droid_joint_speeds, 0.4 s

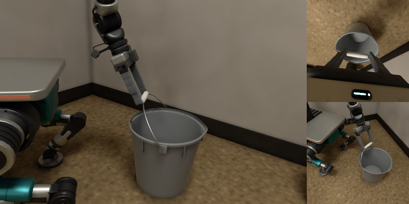R joints 14 93 28 91 42 -42 -44, 537 46 363, 41 -15 -90, 34 94 0, 90. Torso joints 41. Camera 408 -691 653, 21 90 -38, 98 -21 6

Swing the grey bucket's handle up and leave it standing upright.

[-0.04, -0.10, -0.07, -0.27, 0.25, 0.24, -0.27, 0.35, -0.001]
